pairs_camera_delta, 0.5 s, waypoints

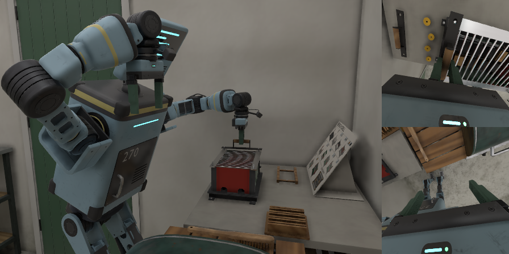R -116 -55 827, 2 98 18, -41 17 -90, 110. L 250 72 1519, 3 98 19, -28 19 -94, 17. Base. Camera 532, -2 -98 -18

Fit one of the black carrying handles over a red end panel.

R: position x=+0 y=+0 z=+0 | L: position x=+0 y=+4 z=+0 grip=-17 | base forward=+0 left=+0 turn_left=+0.0
